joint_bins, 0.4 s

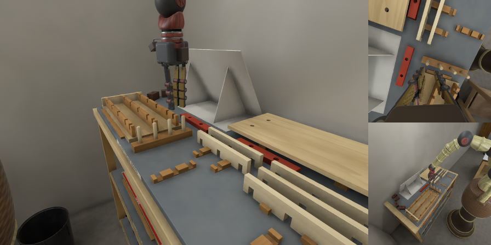R joints -32 31 37 78 1 33 83, 548 325 138, 0 1 -100, -79 -62 -1, 26. Torso joints 411. Base. Camera 432 -278 321, 21 90 -38, 97 -24 -3

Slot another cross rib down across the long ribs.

159 130 127 126 128 128 145 51 128 128 128 128
